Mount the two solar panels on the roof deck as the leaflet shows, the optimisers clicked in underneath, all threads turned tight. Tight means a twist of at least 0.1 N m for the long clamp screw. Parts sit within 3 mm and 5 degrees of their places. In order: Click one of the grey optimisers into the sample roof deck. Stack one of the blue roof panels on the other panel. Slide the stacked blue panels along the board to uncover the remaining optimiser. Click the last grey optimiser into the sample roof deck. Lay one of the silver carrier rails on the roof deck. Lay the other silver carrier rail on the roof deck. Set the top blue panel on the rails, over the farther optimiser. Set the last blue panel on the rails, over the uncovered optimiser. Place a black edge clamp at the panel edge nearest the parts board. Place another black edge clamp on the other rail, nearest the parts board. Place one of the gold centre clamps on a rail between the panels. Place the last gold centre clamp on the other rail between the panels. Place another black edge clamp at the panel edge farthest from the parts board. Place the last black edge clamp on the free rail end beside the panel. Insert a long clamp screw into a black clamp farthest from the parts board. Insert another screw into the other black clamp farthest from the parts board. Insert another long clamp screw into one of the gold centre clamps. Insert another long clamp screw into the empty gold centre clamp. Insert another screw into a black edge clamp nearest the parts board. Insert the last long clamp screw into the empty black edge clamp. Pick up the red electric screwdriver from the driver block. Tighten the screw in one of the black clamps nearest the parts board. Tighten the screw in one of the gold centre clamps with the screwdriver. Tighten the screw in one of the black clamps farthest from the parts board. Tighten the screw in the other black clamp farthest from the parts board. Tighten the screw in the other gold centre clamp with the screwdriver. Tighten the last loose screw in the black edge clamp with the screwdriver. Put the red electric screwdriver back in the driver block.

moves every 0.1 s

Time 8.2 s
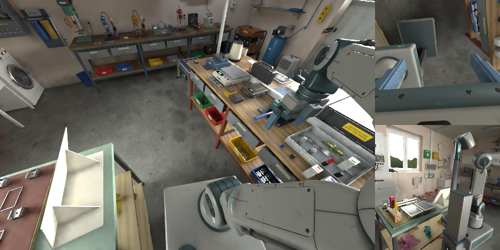C549 R586584323500600501599499517110e546520245

B547500526
B549500529
B552501532
B554501534
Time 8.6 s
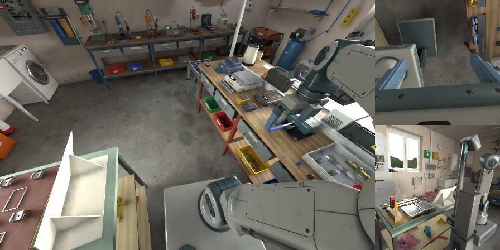C549 R586584323500600501599499517110e546520245

R499500501 B557501535
B559501536
B562502538
B564502540
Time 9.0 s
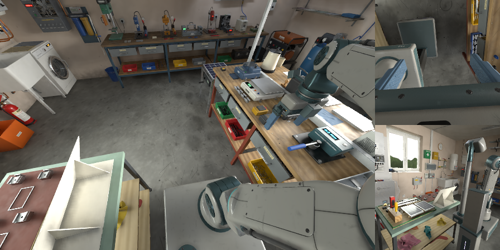C549 R586584324500600501599499517110e546520245

B566502540
B567502540
B569503542
B571503544
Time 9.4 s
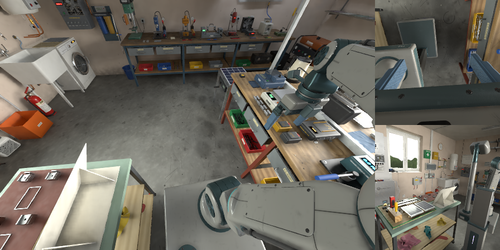C549 R586584324500600501599499517110e545520249

B572503544
B573503543
B574503544
B576503545
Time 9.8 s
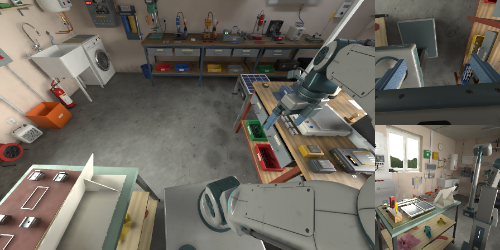C549 R586584324500600501599499517110e546520245

B577503545
B577503546
B577504547
B578504547
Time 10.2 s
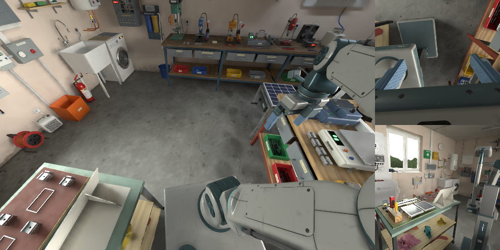C549 R586584324500600501599499517110e546520245

B578504546
B578504544
B578504546
B578504545
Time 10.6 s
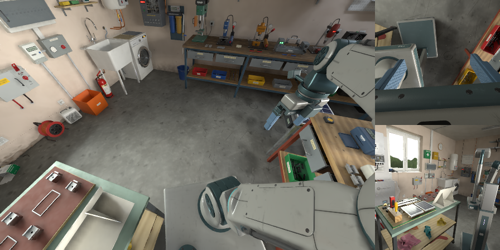C549 R586584324500600501599499517110e546520245

B577504545
B576504544
B576503544
B575503543
